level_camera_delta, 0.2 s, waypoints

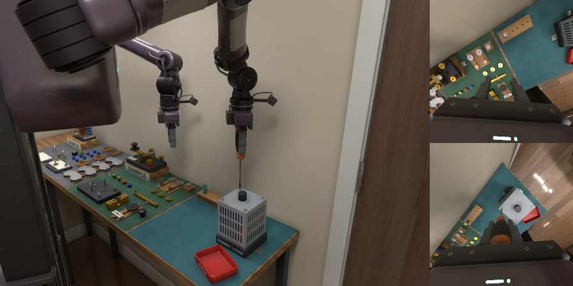R 74 349 879, 0 100 0, 8 0 -100, 29. L -161 399 1068, 0 100 0, 24 0 -97, 44. Base. Camera 647, 0 36 93, 100 1 0

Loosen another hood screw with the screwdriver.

R500496500500533500471 L500500500499499500500 B500500500
